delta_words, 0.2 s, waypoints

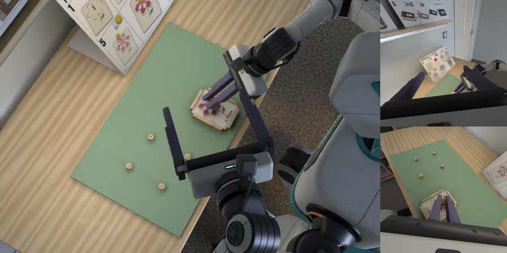R 70 1170 451, -55 80 -22, -37 0 93, 14. L 41 797 296, -23 38 90, 97 -2 26, 128. Camera 1235, 1 95 31, 100 -2 0

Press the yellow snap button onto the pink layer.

R left 1 down 6 tipaway 0 close 14 L right 0
